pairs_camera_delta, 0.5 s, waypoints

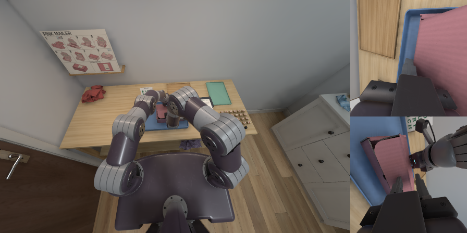R -34 -44 871, -9 -36 93, -6 -93 -36, 36. L -50 -122 1026, 23 11 97, 5 99 -13, 0. Base. Camera 1682, 0 -52 -85

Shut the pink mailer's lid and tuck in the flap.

R: position x=-1 y=+8 z=+42 rotation rx=-0.1 ry=-0.1 rz=-0.1 grip=-1 | L: position x=+1 y=+1 z=+1 rotation rx=+0.3 ry=+0.2 rz=+0.0 grip=+1 | base forward=+0 left=+0 turn_left=+0.0
